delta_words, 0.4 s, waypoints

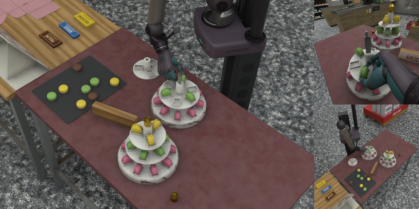R 109 1317 1297, 63 76 -16, -24 0 -97, 23, tips 15 20 124, 15 72 125, 6 45 62, -10 43 56, -22 42 51. Base. Camera 1439, 0 75 66, 100 -1 0

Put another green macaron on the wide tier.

R right 1 down 2 tipaway 0 close 16t501512498i501488498m500500500r500500500l500500500 B500500500
